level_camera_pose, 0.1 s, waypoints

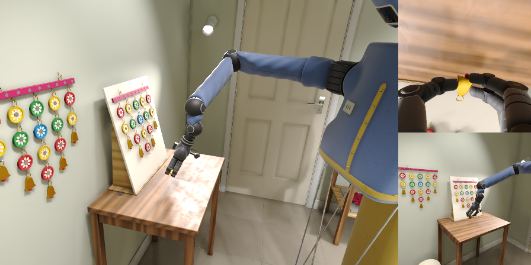R -101 637 1140, -38 92 9, -17 2 -99, 20, tips 0 -24 158, 15 16 159, -15 21 161. Base. Camera 720, 2 35 94, 100 -6 0
R475659535462592509483502401020t500500500i500500500m500500500 B500500500

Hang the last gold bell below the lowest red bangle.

R469656546442580513490509401005t500511495i500493497m500489495
